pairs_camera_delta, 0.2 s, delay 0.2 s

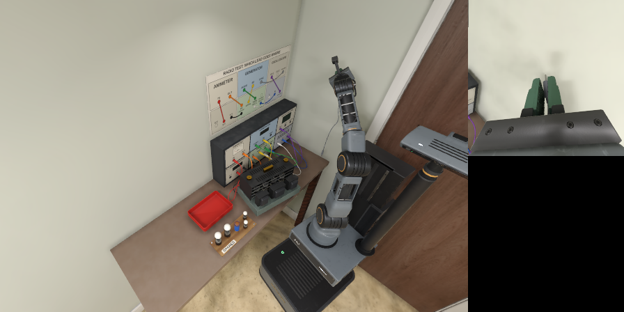R 523 -406 1121, 27 -59 76, 72 -40 -57, 10. Base. Camera 1039, 1 -73 -68

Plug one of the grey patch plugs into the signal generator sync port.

position x=+0 y=+0 z=+0 grip=-10 | base forward=+0 left=+0 turn_left=+0.0
